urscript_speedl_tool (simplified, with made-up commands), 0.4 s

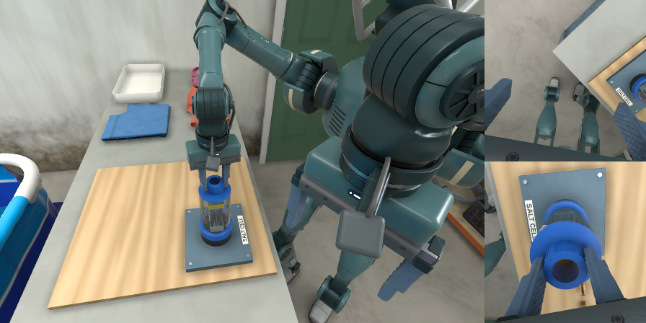R -47 444 439, 0 100 0, -95 0 -31, 40. L 120 263 161, 0 100 0, -70 0 71, 110. Base. Camera 1484, 3 65 76, 100 -4 0

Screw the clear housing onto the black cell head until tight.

right: speedl(in_tool([0.000, 0.000, 0.000, 0.00, 0.00, 0.00]), a=5)
right: rq_move(124)
left: speedl(in_tool([0.000, 0.000, 0.000, 0.00, 0.00, 0.00]), a=5)
left: rq_move(0)
set_base([0.000, 0.000, 0.000])
